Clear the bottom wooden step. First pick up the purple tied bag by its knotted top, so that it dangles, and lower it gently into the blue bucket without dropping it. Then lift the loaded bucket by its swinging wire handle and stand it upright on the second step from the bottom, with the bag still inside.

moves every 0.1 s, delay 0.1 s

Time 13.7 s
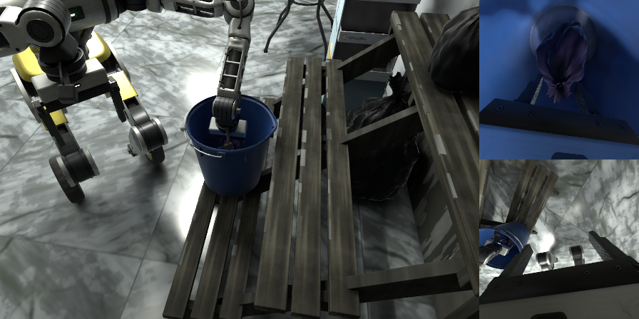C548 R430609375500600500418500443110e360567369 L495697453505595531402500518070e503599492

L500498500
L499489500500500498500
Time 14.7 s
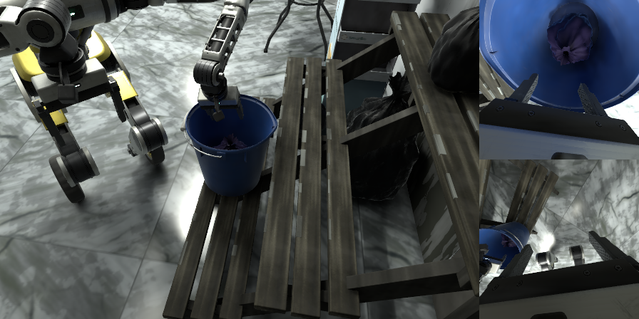C548 R430610375500600500418500443110e360567368 L491663455524591532403520517092e504584497

L459484507503498483513e495494457
L455496507504498483500e491499442
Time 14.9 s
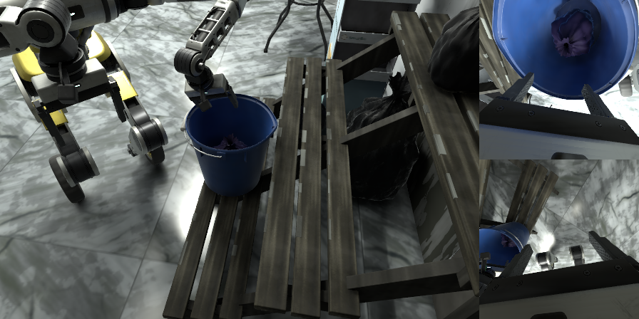C548 R430609375500600500418500443110e360567368 L483657456534587534406531516107e503582489

L457503507503498485503
L468508506502499489500e484510450
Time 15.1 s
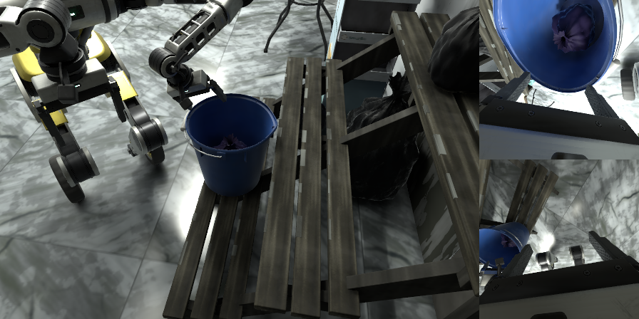C548 R430609375500600500418500443110e360567368 L473656458545581537411542515110e500584476

L480510504502499493500e487502464
L490507502e491499480
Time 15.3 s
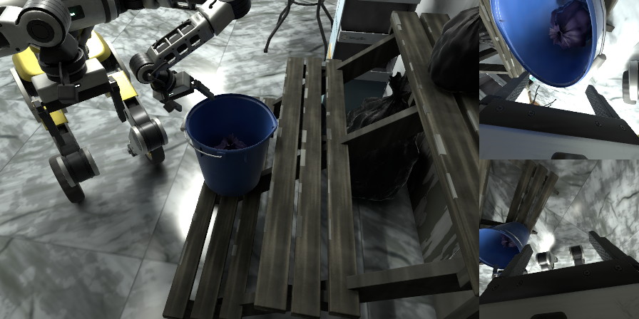C548 R430609375500600500418500443110e360567368 L467658459551577538414549516110e496585467

L497503500
hold
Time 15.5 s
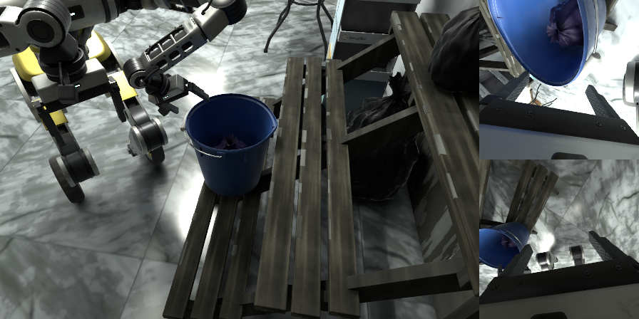C548 R430609375500600500418500443110e359567368 L466659459552576539415550515110e495585466

hold
L500511500
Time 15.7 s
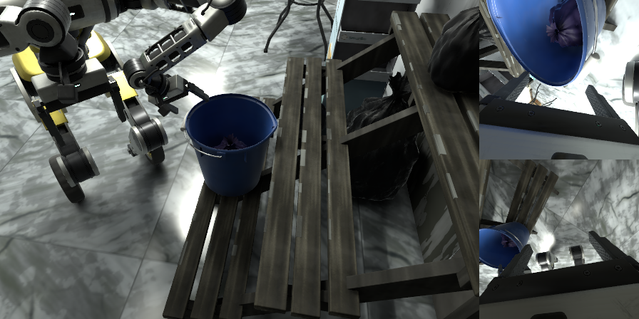C548 R430609375500600500418500443110e359567368 L466660459552576539415550515110e496585466

L501522500
L505528500
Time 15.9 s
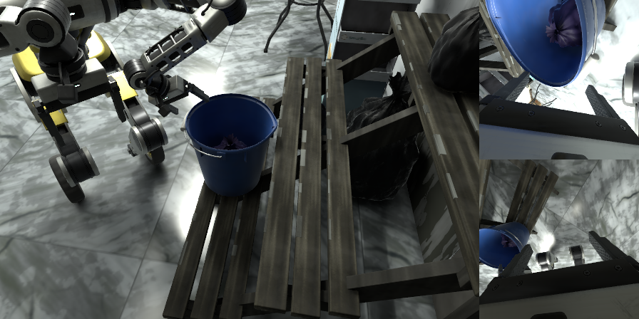C548 R430609375500600500418500443110e359567368 L466663459552576539415550515110e495588465

L509529499
L511526498
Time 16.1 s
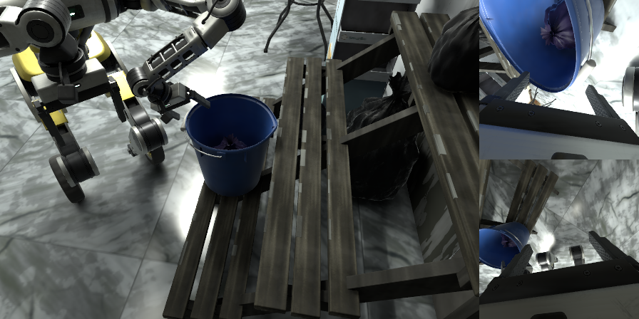C548 R430609375500600500418500443110e359567368 L467669459552576539415550515110e495591465

L511518498
L506501499
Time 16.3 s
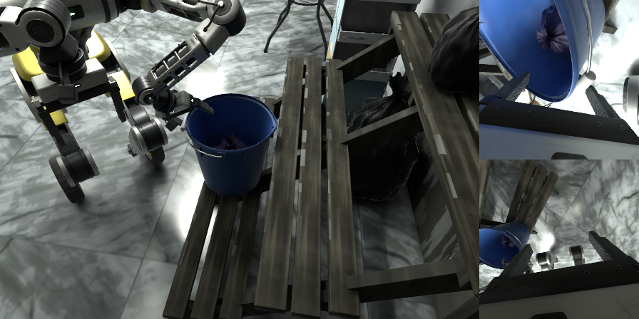C548 R430609375500600500418500443110e359567368 L470674459552576539415550515110e495593466

L502485500
L500477499
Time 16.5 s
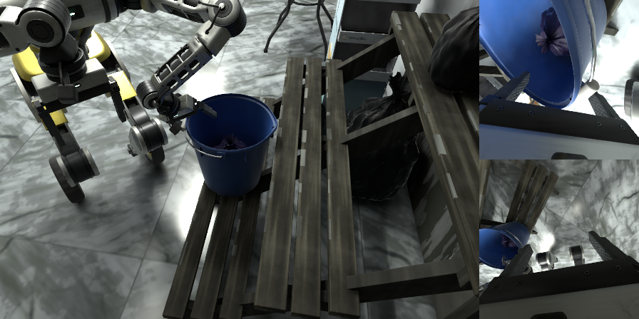C548 R430609375500600500418500443110e359567368 L471673459551576539415550515110e496591467

L500475499
L501474498e501482504
